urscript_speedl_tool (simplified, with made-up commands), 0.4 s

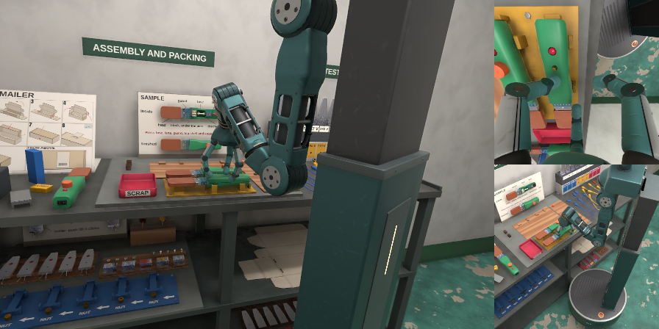R -54 276 868, -7 100 -3, -20 -5 -98, 59, tips 0 -38 152, 33 19 152, -33 19 152. Base. Camera 357, 2 27 96, 100 -8 0

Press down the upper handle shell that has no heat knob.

speedl(in_tool([0.003, -0.010, 0.042, 0.00, 0.00, 0.00]), a=5)
rq_move(153)
set_thumb([0.000, -0.002, 0.002])
set_index([0.000, 0.000, 0.000])
set_middle([0.000, 0.000, 0.000])
set_base([0.000, 0.000, 0.000])
